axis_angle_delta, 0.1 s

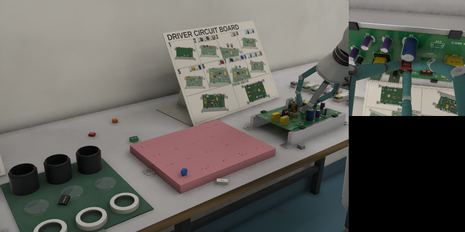R 221 -627 72, 45 -34 -83, 76 63 16, 12, tips 0 -16 199, 12 8 199, -6 4 198. Base. Camera 47 425 457, 46 -80 -38, -87 -50 0

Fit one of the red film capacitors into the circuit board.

position: 0.0 0.0 -0.5; rotation: 0.52 0.64 0.56 0.4; gripper: 0.0; thumb: 0.0 0.5 -0.1; index: -0.4 -0.6 -0.2; middle: 0.0 0.0 0.0
base: 0.0 0.0 0.0
